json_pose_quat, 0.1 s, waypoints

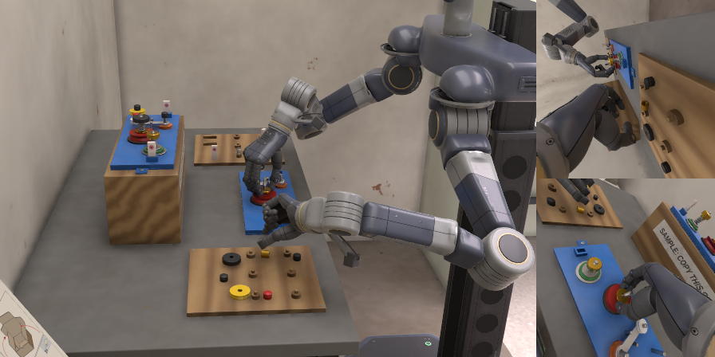R 460 16 36, 0 0 -100, 82 57 0, 24, tips 16 27 124, 24 66 125, 6 66 125, -10 42 56, -22 42 50. L 492 284 49, 82 -21 -53, 25 97 1, 15, tips 17 -26 106, 17 -68 107, 6 -43 75, -10 -40 66, -21 -39 59. Base. Camera 588 1461 693, -9 -91 -40, -100 9 2
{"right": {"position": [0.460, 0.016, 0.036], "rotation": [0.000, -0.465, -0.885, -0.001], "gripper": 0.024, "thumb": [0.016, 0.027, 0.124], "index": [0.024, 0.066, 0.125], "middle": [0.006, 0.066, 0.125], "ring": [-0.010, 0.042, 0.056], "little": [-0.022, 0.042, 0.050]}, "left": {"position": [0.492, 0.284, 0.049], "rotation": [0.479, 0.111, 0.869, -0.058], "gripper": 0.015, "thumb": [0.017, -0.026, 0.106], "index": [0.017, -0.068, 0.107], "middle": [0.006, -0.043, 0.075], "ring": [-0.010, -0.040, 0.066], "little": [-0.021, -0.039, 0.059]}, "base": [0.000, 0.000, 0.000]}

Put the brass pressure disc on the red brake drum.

{"right": {"position": [0.460, 0.016, 0.035], "rotation": [-0.001, -0.465, -0.885, -0.002], "gripper": 0.010, "thumb": [0.016, 0.029, 0.124], "index": [0.024, 0.065, 0.125], "middle": [0.006, 0.065, 0.125], "ring": [-0.010, 0.043, 0.056], "little": [-0.021, 0.041, 0.051]}, "left": {"position": [0.492, 0.285, 0.048], "middle": [0.006, -0.043, 0.074], "little": [-0.022, -0.039, 0.060]}}
